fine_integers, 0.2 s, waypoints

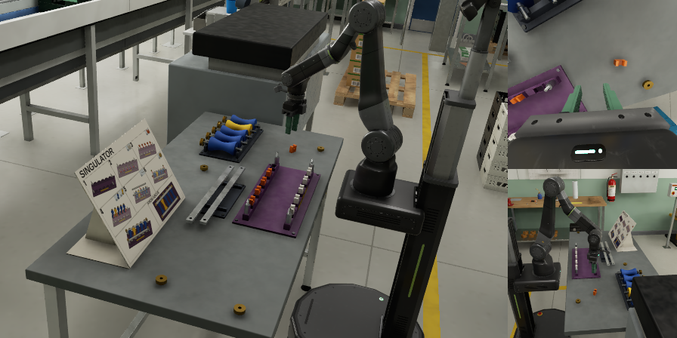R 413 -159 134, 0 1 -100, -30 -95 -1, 40. Base. Camera 82 1790 916, 21 -87 -44, -96 -28 9
41319,-15881,13441,-30953,4807,32,4032,0,0,0

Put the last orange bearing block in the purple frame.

41151,-21156,12551,-30925,5491,26,4032,-2,-5,1
